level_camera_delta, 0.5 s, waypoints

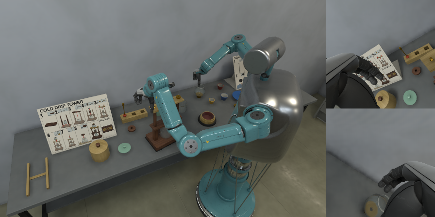R 269 870 1319, 1 100 -1, -20 1 98, 77, tips 15 0 125, 21 93 126, 4 93 125. L -75 657 777, 1 100 0, 70 0 -72, 74, tips 15 -2 124, 21 -91 126, 4 -91 125. Base. Camera 1104, 1 65 76, 100 -2 0

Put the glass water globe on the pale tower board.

R562576617500504500499t500500500i500500500m500500500 L500499500500500500501t500500500i500500500m500500500
